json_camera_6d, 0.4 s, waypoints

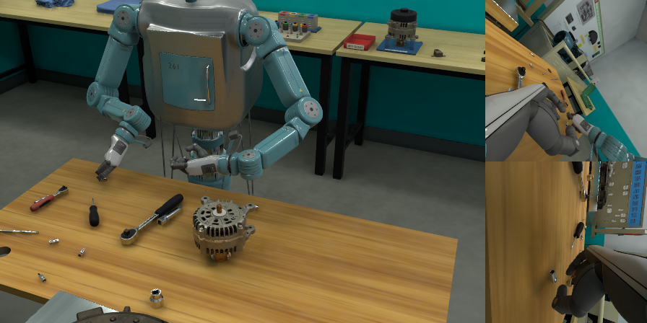R -469 43 1859, -69 63 35, 0 49 -87, 13, tips 18 27 106, 17 67 107, 6 43 74. L -186 -28 1693, -66 -41 63, 74 -53 42, 19, tips 17 -23 107, 17 -70 108, 6 -44 74. Base. Camera 958, -1 -87 -48
{"right": {"position": [-0.469, 0.043, 1.859], "rotation": [0.725, 0.603, 0.333, -0.002, 0.486, -0.874], "gripper": 0.013, "thumb": [0.018, 0.027, 0.106], "index": [0.017, 0.067, 0.107], "middle": [0.006, 0.043, 0.074]}, "left": {"position": [-0.186, -0.028, 1.693], "rotation": [-0.155, -0.743, -0.651, 0.737, -0.526, 0.424], "gripper": 0.019, "thumb": [0.017, -0.023, 0.107], "index": [0.017, -0.070, 0.108], "middle": [0.006, -0.044, 0.074]}, "base": [0.000, 0.000, 0.000]}

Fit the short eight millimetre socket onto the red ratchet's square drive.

{"right": {"position": [-0.469, 0.066, 1.871], "rotation": [0.726, 0.602, 0.333, -0.002, 0.486, -0.874], "gripper": 0.013, "thumb": [0.018, 0.027, 0.106], "index": [0.017, 0.066, 0.108], "middle": [0.006, 0.043, 0.075]}, "left": {"position": [-0.186, -0.028, 1.693], "rotation": [-0.155, -0.743, -0.651, 0.738, -0.526, 0.424], "gripper": 0.019, "thumb": [0.017, -0.023, 0.107], "index": [0.017, -0.071, 0.108], "middle": [0.006, -0.044, 0.074]}, "base": [0.000, 0.000, 0.000]}
